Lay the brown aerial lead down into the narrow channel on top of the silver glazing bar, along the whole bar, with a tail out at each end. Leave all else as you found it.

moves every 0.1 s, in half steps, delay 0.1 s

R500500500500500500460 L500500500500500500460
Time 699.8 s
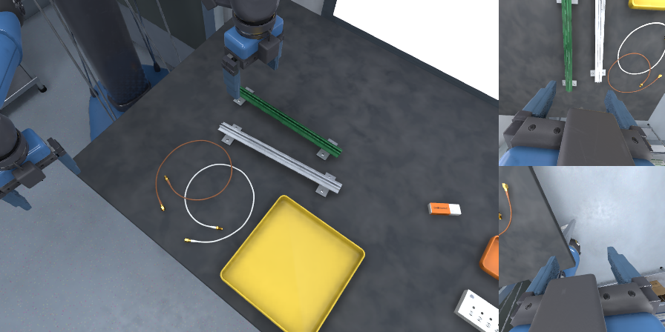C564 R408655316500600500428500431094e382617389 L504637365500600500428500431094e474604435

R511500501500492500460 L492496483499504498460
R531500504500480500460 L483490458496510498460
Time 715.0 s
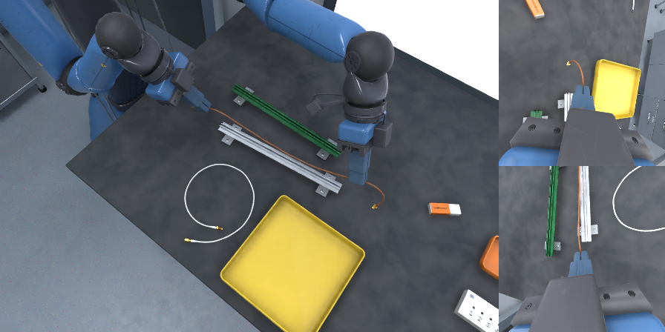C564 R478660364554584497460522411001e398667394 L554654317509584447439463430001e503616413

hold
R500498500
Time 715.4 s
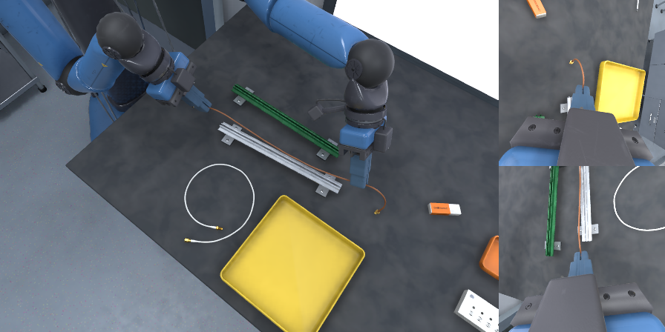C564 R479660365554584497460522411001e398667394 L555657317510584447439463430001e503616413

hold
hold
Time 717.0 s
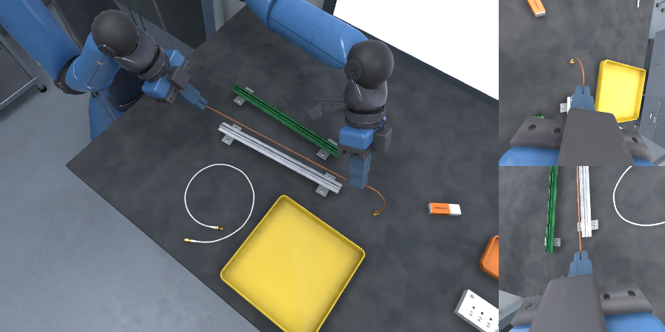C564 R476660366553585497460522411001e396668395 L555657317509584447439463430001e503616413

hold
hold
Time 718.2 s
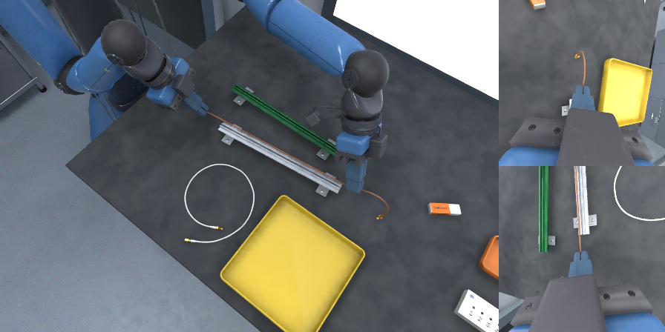C564 R476665366548588500459523412001e397668395 L555663317509585447439463430001e503617413

R498514501502500506500 L502512499
R498506501 L500506500
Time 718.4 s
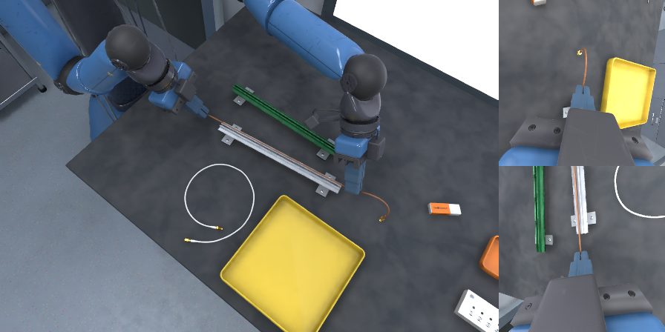C564 R476668366545589503458524413001e397668394 L555666317509584447439463430001e503617413

hold
hold
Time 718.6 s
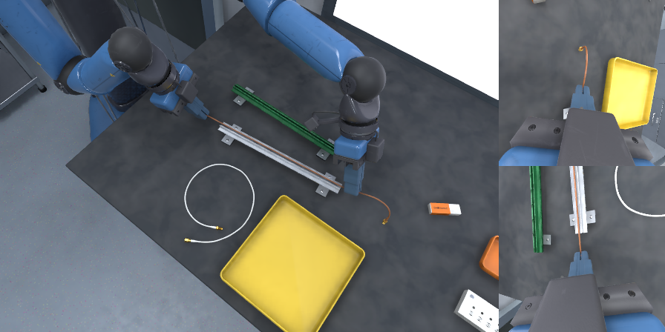C564 R476669366544590503458524413001e397668394 L555666317509585447439463430001e503617413

hold
L502500499
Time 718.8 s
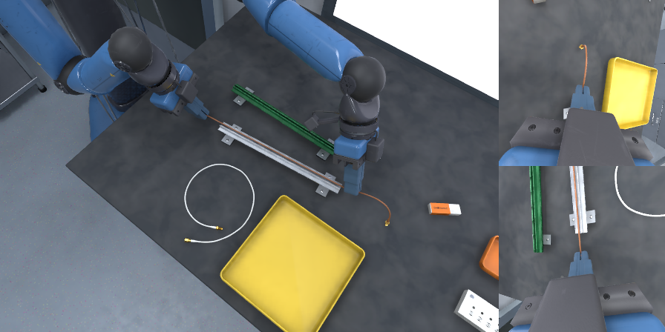C564 R476669366544590503457524413001e397668394 L555666317509584447439463430001e503617413

hold
hold
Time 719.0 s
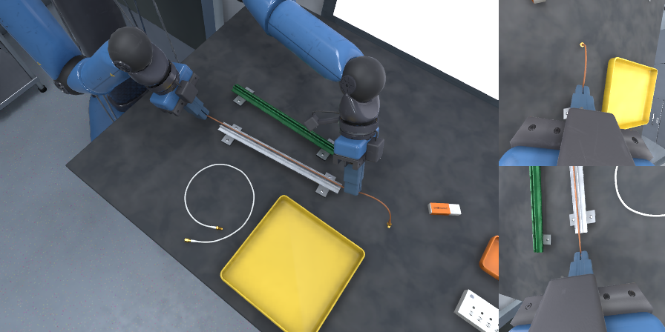C564 R476669366544590503457524413001e397668394 L555667317509584447439463430001e503617413

L500502500
R498502501 L501506502
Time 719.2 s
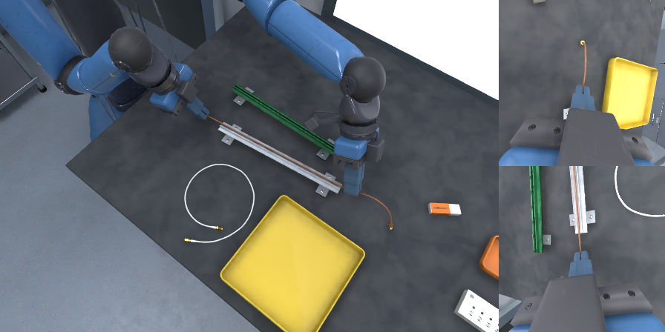C564 R476669366544590503457524413001e397668394 L555667317509585447439463430001e503617413

R497504500 L501512502
R497506500 L500514500
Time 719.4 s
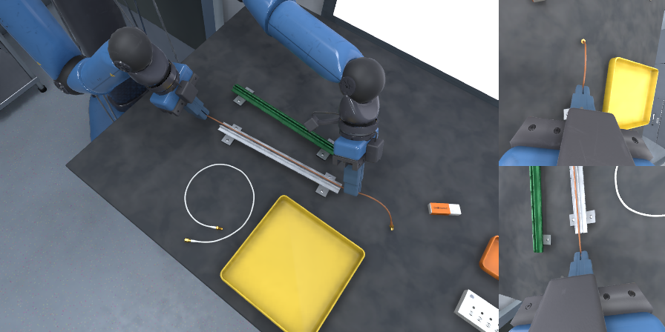C564 R476669366544590503457524413001e397668395 L555667318509584447439463430001e503617413

R498510501 L502512499
R498514501 L502508499
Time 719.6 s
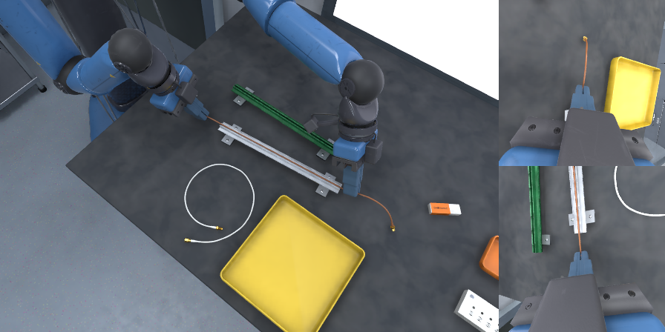C564 R476670366544590503457524413001e396668395 L555669318509584447439463430001e503617413

R500512500 L503504500
R500508500
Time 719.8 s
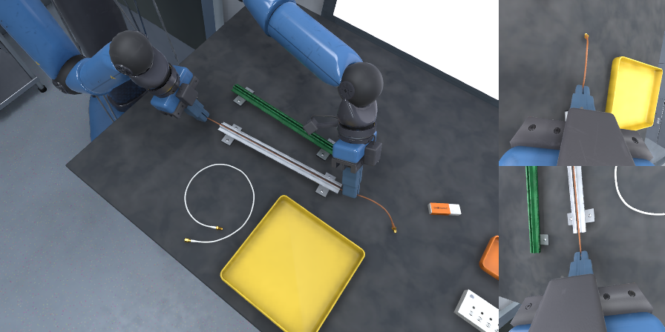C564 R476671366544590503457524413001e395668395 L555670317509585447439463430001e503617413

R498506501 L500500500
R498502501 L500500500
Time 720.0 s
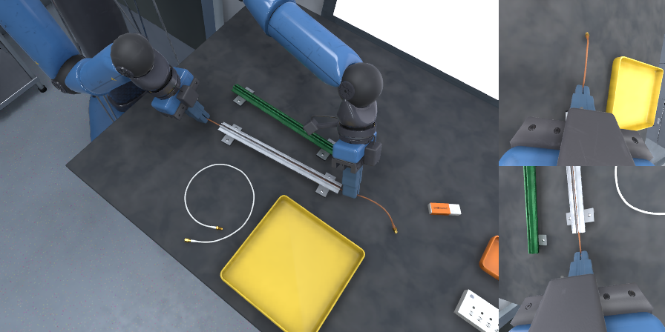C564 R476673366544590503457524413001e395668396 L555670318509584447439463430001e503616413

hold
hold
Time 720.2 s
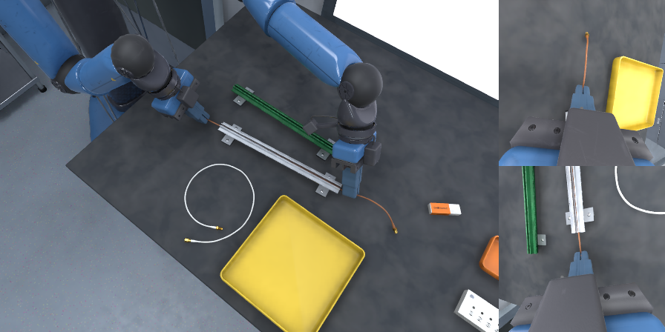C564 R476673366544590503457524413001e394668396 L555670318509584447439463430001e503617413

R498500501500500500514 L500500500499500498514
hold
